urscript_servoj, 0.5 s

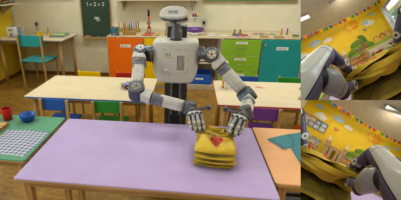R joints 63 0 -94 77 -31 -69 107, 657 163 100, 79 23 -57, 58 2 81, 3, tips 16 36 124, 24 54 127, 4 54 127, -13 49 123, -28 49 109. L joints 18 44 -18 91 112 -11 -58, 672 289 100, 72 -39 -58, -57 15 -81, 2, tips 17 -31 123, 21 -48 125, 8 -48 126, -13 -47 122, -28 -48 109. Torso joints 578. Camera 1933 89 752, -92 -13 -37, -13 99 -1
servoj([1.1046, 0.0017, -1.6354, 1.3442, -0.5400, -1.2038, 1.8717]) # right
rq_move(247) # right
set_thumb([0.016, 0.036, 0.124]) # right
set_index([0.024, 0.054, 0.127]) # right
set_middle([0.004, 0.054, 0.127]) # right
set_ring([-0.013, 0.049, 0.123]) # right
set_little([-0.028, 0.049, 0.109]) # right
servoj([0.3105, 0.7626, -0.3087, 1.5912, 1.9567, -0.1914, -1.0190]) # left
rq_move(250) # left
set_thumb([0.017, -0.031, 0.123]) # left
set_index([0.021, -0.048, 0.125]) # left
set_middle([0.008, -0.048, 0.126]) # left
set_ring([-0.013, -0.047, 0.122]) # left
set_little([-0.028, -0.048, 0.109]) # left
set_torso([0.578])

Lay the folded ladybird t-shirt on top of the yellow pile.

servoj([1.0864, -0.0050, -1.6406, 1.2994, -0.5673, -1.1775, 1.9024]) # right
rq_move(255) # right
set_thumb([0.019, 0.067, 0.110]) # right
set_index([0.019, 0.034, 0.118]) # right
set_middle([0.005, 0.042, 0.121]) # right
set_ring([-0.013, 0.048, 0.122]) # right
servoj([0.3020, 0.7012, -0.2657, 1.5488, 1.9604, -0.2365, -1.0848]) # left
rq_move(255) # left
set_thumb([0.018, -0.057, 0.113]) # left
set_index([0.019, -0.032, 0.117]) # left
set_middle([0.005, -0.039, 0.121]) # left
set_little([-0.028, -0.049, 0.109]) # left
